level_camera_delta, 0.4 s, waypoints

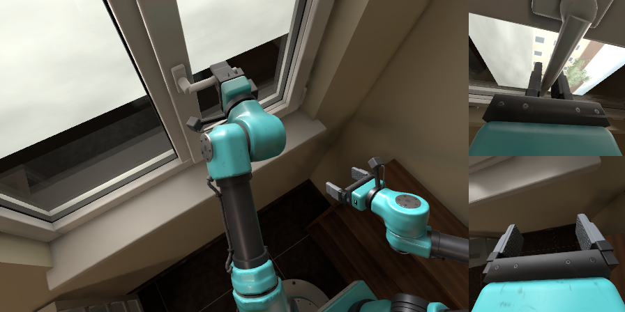R 328 699 280, -43 59 69, 87 6 50, 94. L -35 394 417, -41 1 91, -1 -100 0, 19. Camera 1957, -1 88 47, 100 1 0

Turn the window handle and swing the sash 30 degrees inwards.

R500500500 L598492406504457498481
